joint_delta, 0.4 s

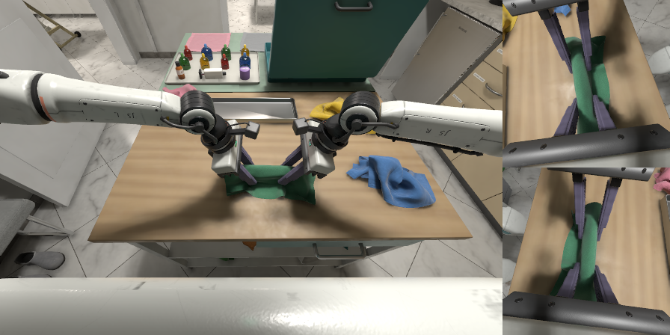R joints 80 47 -94 111 -94 59 -25, 436 -94 852, 8 39 -92, 100 -5 6, 32. L joints 92 28 -109 105 -92 49 -18, 438 -2 850, 8 -38 -92, -99 5 -10, 33. Torso joints 352. Base. Head 0 55. Camera 142 0 1310, 57 0 -82, 0 -100 0

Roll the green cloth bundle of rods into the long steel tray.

R528507490550377466560491 L534526489562349477592491 B500500500
